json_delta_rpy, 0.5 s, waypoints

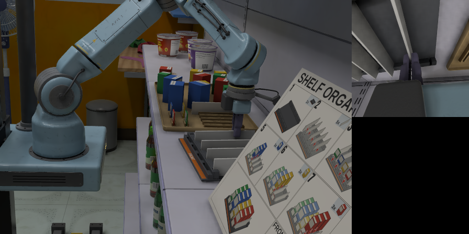R 522 -184 46, 0 0 -100, -10 100 0, 3. Base. Camera 251 -1193 413, 11 94 -31, 99 -10 6

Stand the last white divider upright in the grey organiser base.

{"arm": {"position": {"x": 0.0, "y": 0.0, "z": 2.0}, "rotation": {"roll": -0.2, "pitch": -0.1, "yaw": -0.6}, "grip": 0.22}, "base": {"forward": 0.0, "left": -0.5, "turn_left": 0.0}}
